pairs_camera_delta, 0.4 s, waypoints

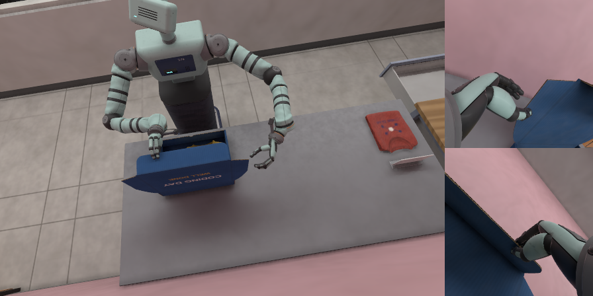R -245 32 798, 18 95 -27, -3 -27 -96, 0, tips 13 37 103, 17 47 107, 3 48 106. L 132 51 863, -89 43 15, -34 -85 39, 30, tips 12 -18 104, 18 -60 105, 4 -61 106. Base. Camera 1889, -6 -40 -92

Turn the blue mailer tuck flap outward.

R: position x=+1 y=+15 z=+17 rotation rx=-11.1 ry=+1.9 rz=-0.3 thumb thumb_x=+1 thumb_y=+11 thumb_z=-5 index index_x=+0 index_y=-15 index_z=-6 middle middle_x=+0 middle_y=-7 middle_z=-3 | L: position x=+0 y=+1 z=+0 rotation rx=+0.1 ry=+0.0 rz=+0.0 thumb thumb_x=+0 thumb_y=+0 thumb_z=+0 index index_x=+0 index_y=+0 index_z=+0 middle middle_x=+0 middle_y=+0 middle_z=+0 | base forward=+0 left=+0 turn_left=+0.0
